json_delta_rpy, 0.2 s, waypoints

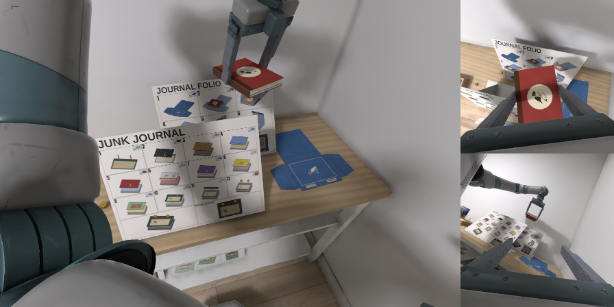R 403 -261 165, 42 87 26, 83 -48 29, 128. L 569 280 364, 13 32 -94, 92 -38 0, 107. Base. Head 32 46. Camera 122 43 587, 59 37 -72, 53 -85 0

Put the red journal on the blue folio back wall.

{"right": {"position": {"x": 0.9, "y": 0.2, "z": -0.3}, "rotation": {"roll": 0.1, "pitch": 0.0, "yaw": 0.0}}, "left": {"position": {"x": 0.7, "y": 0.2, "z": -0.1}, "grip": 0.74}, "base": {"forward": 11.0, "left": -8.4, "turn_left": -6.8}}
